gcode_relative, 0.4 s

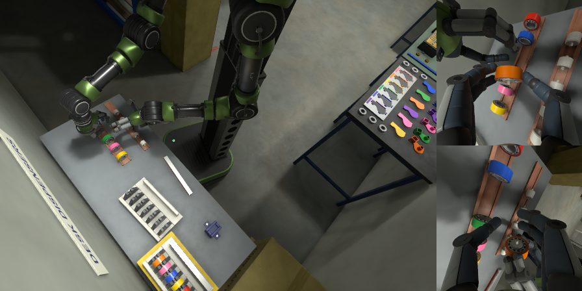R 532 20 944, -35 -37 -86, -52 -69 51, 26, tips 0 -22 145, 12 21 146, -12 22 147. L 474 52 954, 82 -20 -53, -55 -50 -66, 40, tips 0 29 145, 12 -28 146, -12 -28 147. Base. Camera 437 651 1916, -32 -34 -89, -90 40 17

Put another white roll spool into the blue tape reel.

T1 G91 G1 X-34.3 Y-26.3 Z-19.2 A9.8 B-9.5 C-7.5 S26.6
T2 G91 G1 X6.3 Y87.4 Z2.3 A-2.9 B3.2 C-5.1 S25.1
